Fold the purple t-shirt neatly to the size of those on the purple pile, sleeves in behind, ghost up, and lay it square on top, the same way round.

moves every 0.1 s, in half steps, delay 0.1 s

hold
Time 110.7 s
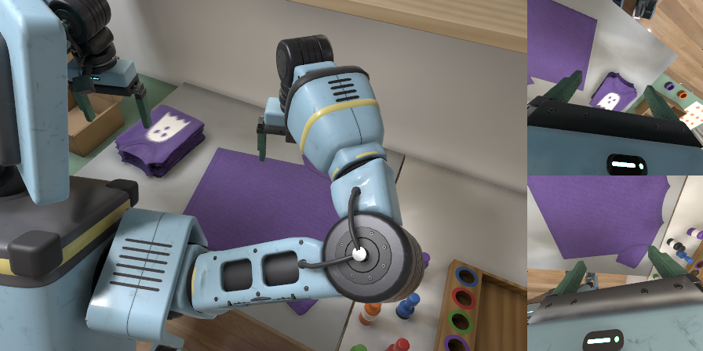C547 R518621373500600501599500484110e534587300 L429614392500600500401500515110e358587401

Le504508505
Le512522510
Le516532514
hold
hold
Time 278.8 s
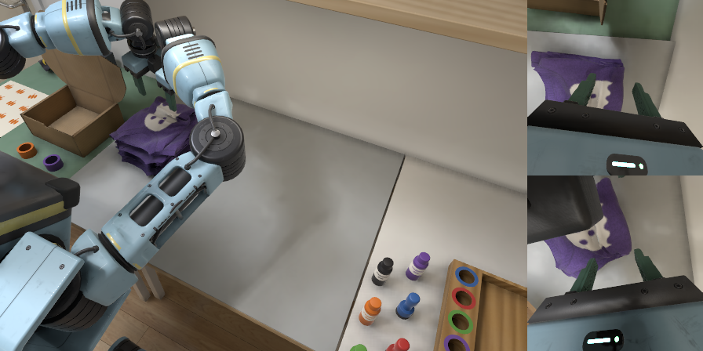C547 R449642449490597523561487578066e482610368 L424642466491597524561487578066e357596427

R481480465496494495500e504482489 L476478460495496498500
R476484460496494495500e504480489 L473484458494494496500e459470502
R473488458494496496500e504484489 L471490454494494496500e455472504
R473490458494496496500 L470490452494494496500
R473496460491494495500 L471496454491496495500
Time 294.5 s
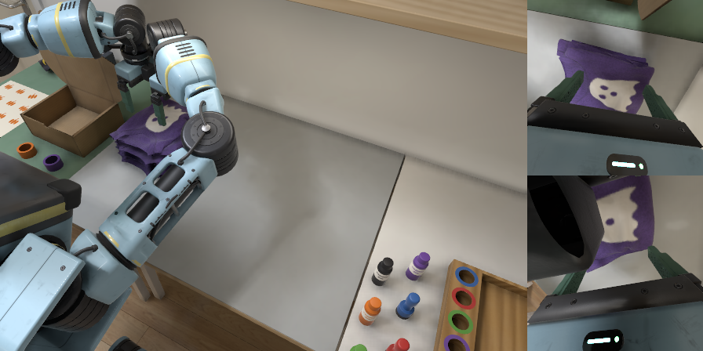C547 R446646443494600506553498585110e478610371 L420647456492600506552499585108e351596431

R491480478 L487478482
R493482477497500499500 L487482482
R494488478 L488488484497500499500
R493492481497500499500 L490492485
R497496488 L494496492
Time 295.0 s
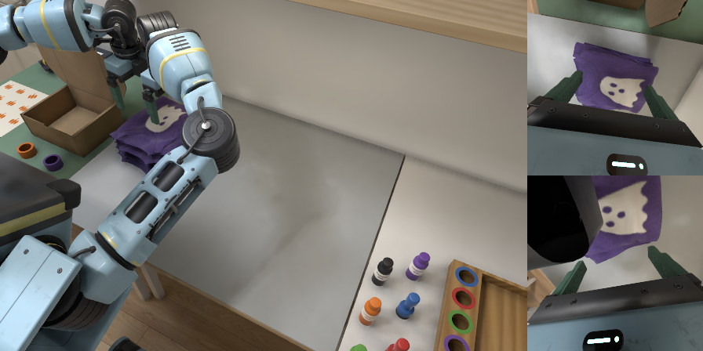C547 R444641437495600504552499585110e480607369 L417641451493600505552500585108e346592431

L498498496
hold
hold
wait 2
R507500492500498500495 L486500494502500499494e485486501
R515502481500498500487 L471498487502500499485
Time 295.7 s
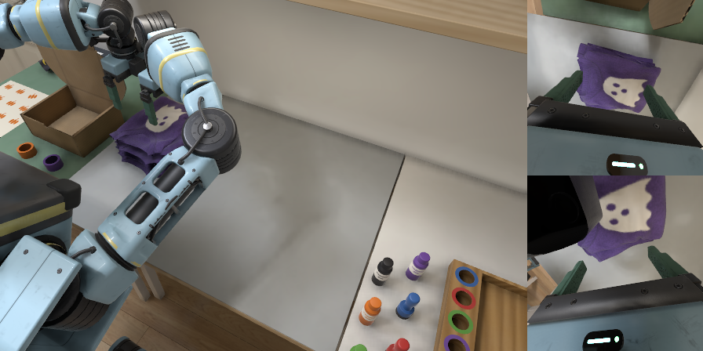C547 R443640436496600503553500585110e480606369 L416641450493600504552500585108e345592431

R520504477499498498500 L463498485504502498500
R521508474499498498490 L461502484504502498488
R523512473499496498500 L458504483503500496500
R523514473497496499489 L458508483503500496487
R521518474497496499500e523504478 L459516484503502496500
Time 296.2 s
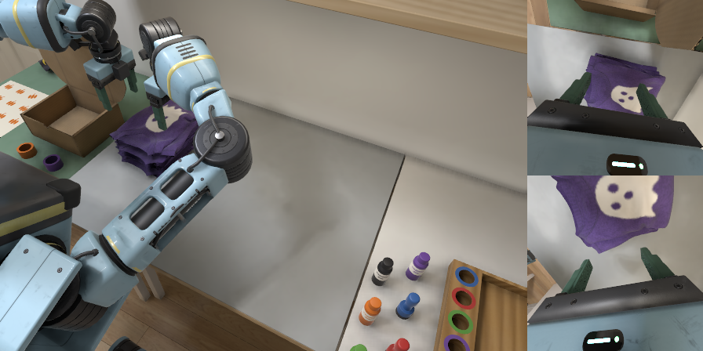C547 R448642430497600503550499586087e486608364 L407641446495600508553496585081e333588433

R521524474499496498489 L460520486504502498485
R518530478 L464526486504502498500
R514534480499496498489 L470532488503502496486
R512538483 L475540494505502496500
R506540486499496498490 L479544497505502496488
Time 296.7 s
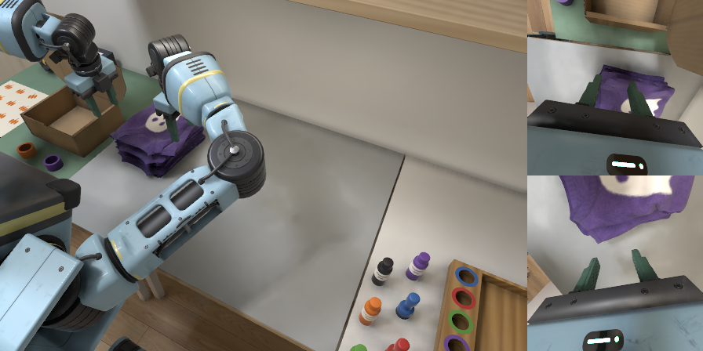C547 R453649423498600502547499588053e492611358 L397647442498599511554491584040e321588435

R503544487497496499500 L484546499
R501544493497496499492 L490546503504502498490
R498544496 L495546504504502498500
R496540497499498498495 L497546504503502496494
R495536498e502508499 L500542504503500496500
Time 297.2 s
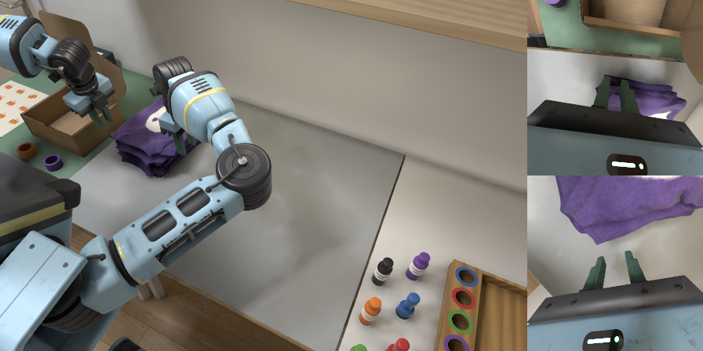C547 R454660421499600500545500590035e495617356 L393659443501599515555487582018e317593438

R496530500500498500500 L502536504
R497518499 L502520504502500499500
R500508500500498500500
L500500500
hold
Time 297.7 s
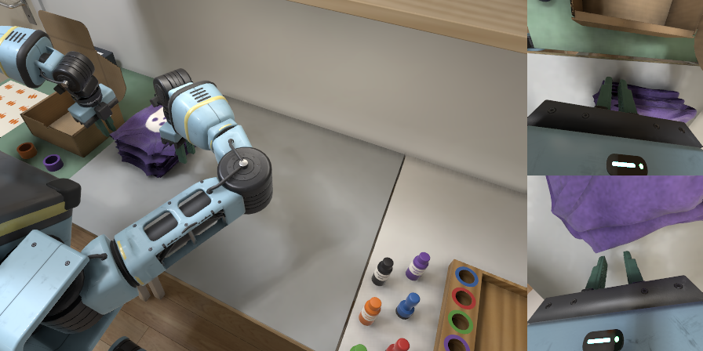C547 R453667421500600500543500590030e495619357 L394667444503599517555484582012e317596439

R497500499500500500486
R492500497 L504500498
R487500497 L505500497
R484498499 L506498495
R484498499 L506498495
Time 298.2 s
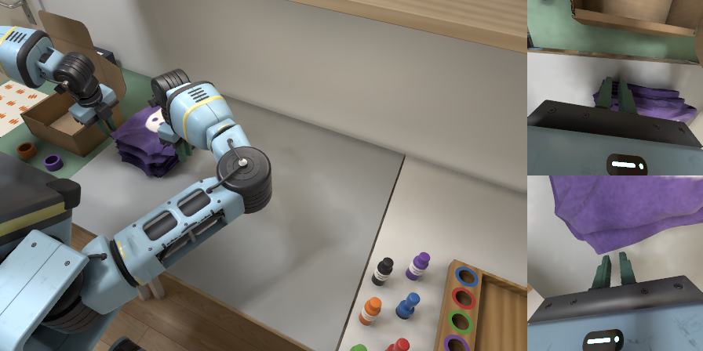C547 R452667420500600500543500590016e495619357 L394667443503599517555484582012e317596439

R485496501500502500500 L507498496
R487496504500504500500 L507498496
R487494506500506500500 L507498496
R487492506 L505498497
R488492508500504500500 L505498497
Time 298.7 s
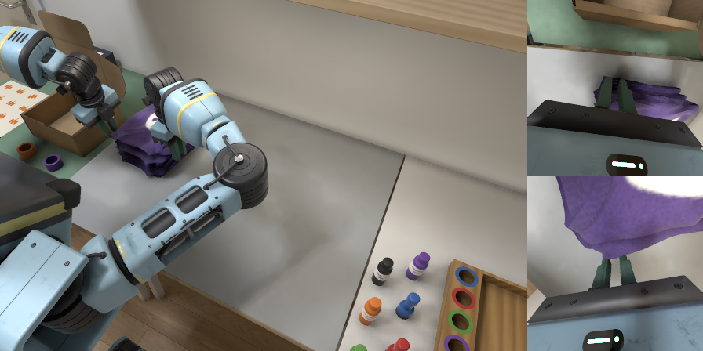C547 R448666421500600500545500589016e493618359 L396666442503599517555484582012e319595439

R488494508500504500500 L505496497
R487494506500506500500 L505496497
R489494505 L505498496
R492496506500504500500 L505498496
R494496505500506500500
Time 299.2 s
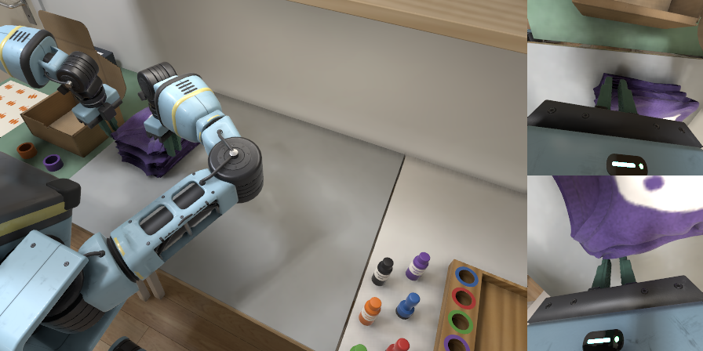C547 R445664423500600500549500587016e491617362 L397666441503599517555484582012e321595439

R493496504 L504498498
R495498503500504500500
hold
hold
hold
